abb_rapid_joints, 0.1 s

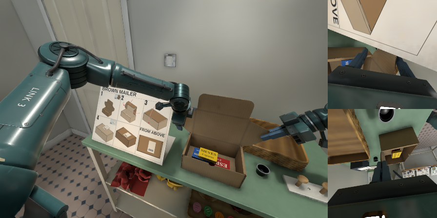R joints 92 35 -99 52 140 -75 -83, 608 -183 162, 0 70 -72, -100 -1 -1, 2. L joints 115 28 -124 96 75 -56 -15, 595 139 165, 56 4 -83, 83 -1 56, 80. Torso joints 407. Base. Camera 113 34 509, 79 33 -51, 38 -92 0
T_ROB_R: MoveAbsJ [91.6,35.3,-98.6,51.6,139.8,-74.9,-82.8], vmax, fine, tool0;
T_ROB_R: g_MoveTo 2.2;
T_ROB_L: MoveAbsJ [115.2,27.5,-123.8,95.7,75.0,-55.6,-14.7], vmax, fine, tool0;
T_ROB_L: g_MoveTo 80.0;
Set_torso [407.1];
Set_base [0.0,0.0,0.0];

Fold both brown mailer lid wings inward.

T_ROB_R: MoveAbsJ [91.7,35.9,-98.7,52.8,139.6,-74.0,-81.9], vmax, fine, tool0;
T_ROB_R: g_MoveTo 0.0;
T_ROB_L: MoveAbsJ [115.4,27.4,-123.8,96.1,74.8,-56.2,-13.5], vmax, fine, tool0;
Set_base [-0.1,0.1,0.0];
